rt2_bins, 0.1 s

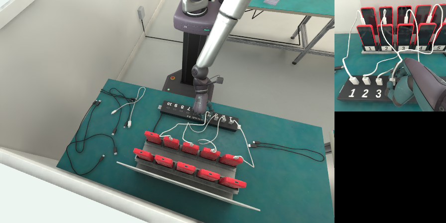R 576 212 41, 15 59 -79, 96 -27 -2, 0, tips 17 36 106, 19 55 109, 6 45 63, -10 43 56, -22 42 51. Base. Camera 935 135 754, -42 -18 -89, -29 96 -6

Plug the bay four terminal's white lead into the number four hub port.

0 127 128 129 129 123 132 255 128 128 128 128 128 128 128 128 128 128 128 128 128 128 128 128 128 128
